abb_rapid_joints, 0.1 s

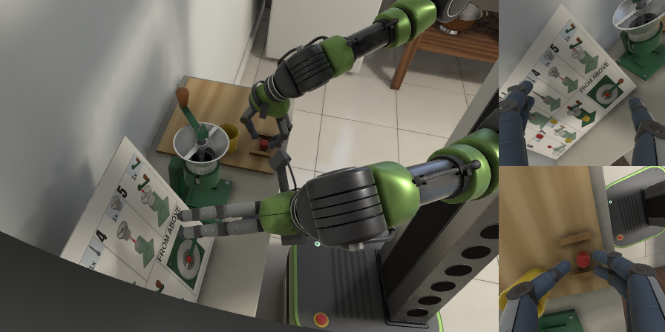R joints -36 -10 93 -36 -61 -115, 393 -64 42, 0 -1 -100, -96 29 0, 30, tips 0 -24 145, 12 23 146, -12 23 146. L joints 32 -13 118 34 -106 -8, 463 297 228, 79 -19 -58, -58 -52 -62, 126, tips 0 75 145, 12 -74 147, -12 -74 147. Torso joints 781. Base. Camera 444 651 782, -2 -64 -77, -100 -6 7
T_ROB_R: MoveAbsJ [-36.1,-10.4,92.9,-36.1,-61.4,-115.1], vmax, fine, tool0;
T_ROB_R: g_MoveTo 29.8;
T_ROB_R: Set_thumb [0.0,-23.9,145.1];
T_ROB_R: Set_index [11.5,22.8,146.3];
T_ROB_R: Set_middle [-11.5,23.3,146.0];
T_ROB_L: MoveAbsJ [32.2,-13.3,118.5,33.5,-106.0,-8.2], vmax, fine, tool0;
T_ROB_L: g_MoveTo 126.1;
T_ROB_L: Set_thumb [0.0,75.2,145.4];
T_ROB_L: Set_index [11.5,-74.1,146.5];
T_ROB_L: Set_middle [-11.5,-74.1,146.5];
Set_torso [781.3];
Set_base [0.0,0.0,0.0];

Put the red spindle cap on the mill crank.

T_ROB_R: MoveAbsJ [-36.2,-9.8,90.0,-37.1,-60.2,-112.6], vmax, fine, tool0;
T_ROB_R: g_MoveTo 8.7;
T_ROB_R: Set_thumb [0.0,-12.4,145.7];
T_ROB_R: Set_index [11.5,11.3,146.8];
T_ROB_R: Set_middle [-11.5,12.4,146.6];
Set_base [0.0,0.1,0.0];
